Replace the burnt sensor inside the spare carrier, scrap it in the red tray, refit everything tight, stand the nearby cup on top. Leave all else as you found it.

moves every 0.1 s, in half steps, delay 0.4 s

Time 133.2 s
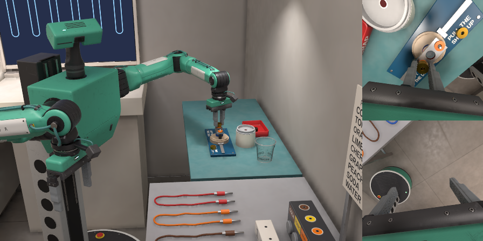C522 R432641469499600500462500408110e341599485 L542683680499600500409500458023e495627760

L498500500500616500500e502496498
L498500500500616500500
L498500500500616498500
L498500500500616498500
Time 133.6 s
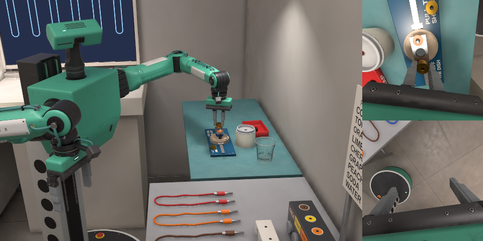C522 R432641469499600500462500408110e341600485 L542683680500600500408500539023e495627760

L498500500500616500500e502496498
L498500500500614500500
L498500500500614500500
L498500500500608500500
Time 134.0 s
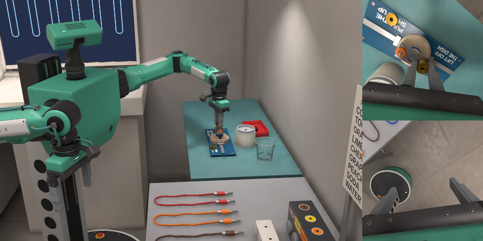C522 R432641469499600500462500408110e341600485 L542683679500600500467500594023e495627760

L498500500500570500500
hold
hold
hold
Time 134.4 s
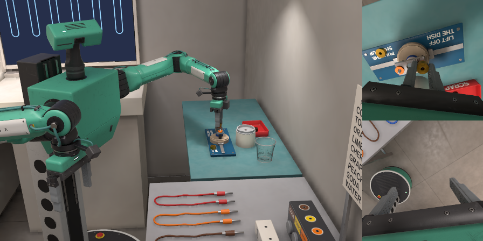C522 R432641469499600500462500408110e341600485 L542684679500600500548500588023e495627760

L498500500500454500510
L498500500500408500509e502492498
L498498500500386500500
L498496500500384498500
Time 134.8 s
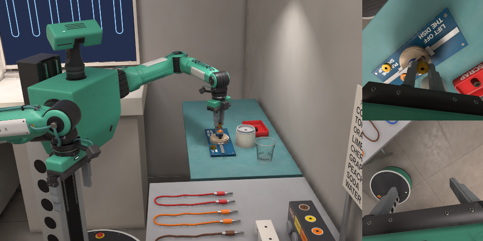C522 R432641469499600500462500408110e341600485 L542684679500600500572500569023e495628760

L498498502500384500500
L498500502500384500500
L500500502500386500500e504496497
L498498500500386500500
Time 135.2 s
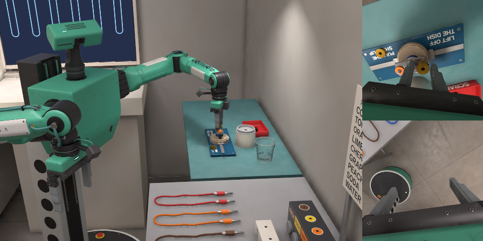C522 R432641469499600500462500408110e341600485 L542684679500600500528500596033e495627760

L498498500500384500500
L498500502500384500500e502498498
L500498502500386500500
L498498502500386500500
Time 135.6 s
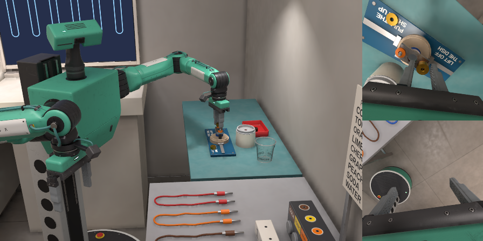C522 R432641469499600500462500408110e341600485 L542684679500600500447500585032e495627760

L498498500500384500500
L498498500498384500500e500494500
L498498500498384500500
L498498502500386500500
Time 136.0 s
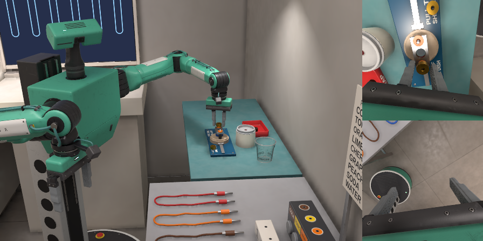C522 R432641469499600500462500408110e341600485 L542684679500600501402500518032e495627759

L498500502500386500500
L498500502500384500500e502498498
L498500500500384500500
L498498500500384500500
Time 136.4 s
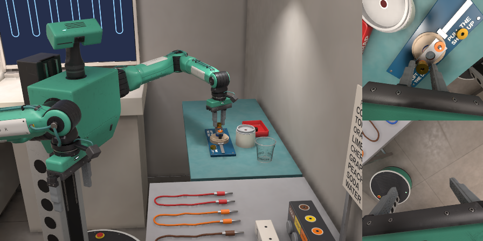C522 R432641469499600500462500408110e341599485 L542683679500600500421500439032e495626760

L498498500498386500500e498496502
L498498502498386500500
L498498502500384500500
L498500500500384500500
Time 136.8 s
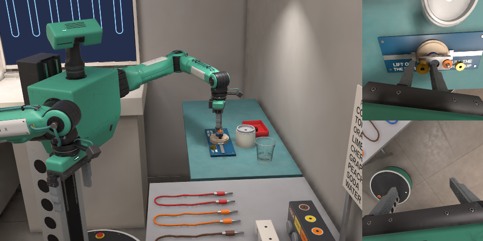C522 R432641469499600500462500408110e341600485 L542684679500600500492500400032e495626759

L500498500500384500500e502494498
L498498502500400500481
L498498500500478498500
L498498500500562498500
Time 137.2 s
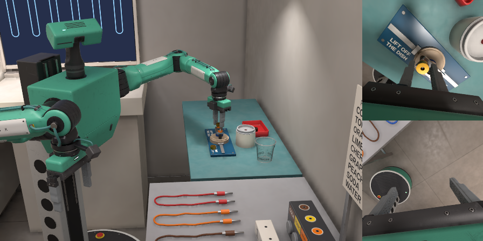C522 R432641469499600500462500408110e341600485 L542684679499600500568500427032e495626760

L498498500500606500500
L498498500500616500500e502496498
L498498500500618500500
L498498500500616500500
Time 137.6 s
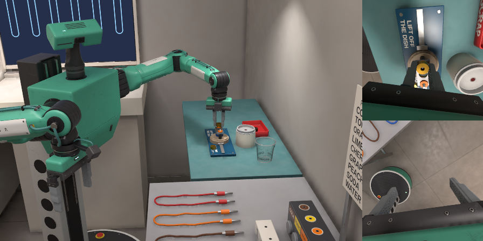C522 R432641469499600500462500408110e341600485 L542684679500600500597500476023e495626760

L498498500500614500500
L498498500500616500500e504500497
L498498500500616500500
L498498500500616500500
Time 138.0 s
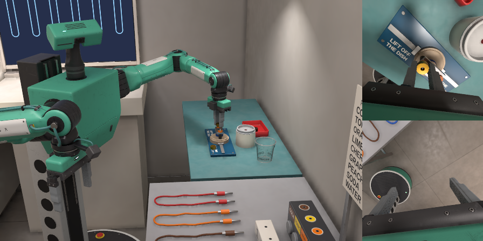C522 R432641469499600500462500408110e341600485 L542684679500600500551500414023e495626760

L498498500500614500500e503498495
L498498500500614500500
L498498500500616500500
L498498500500616500500
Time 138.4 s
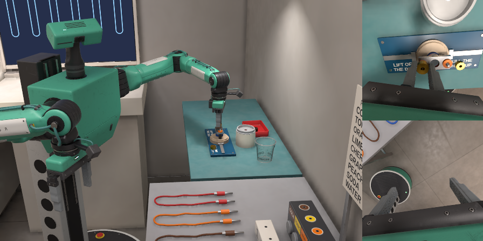C522 R432641469499600500462500408110e341599485 L542684679500600500470500405023e495626760

L498498500500616498500e502498498
L498500500500616498500
L498500500500614498500
L498500500500614498500
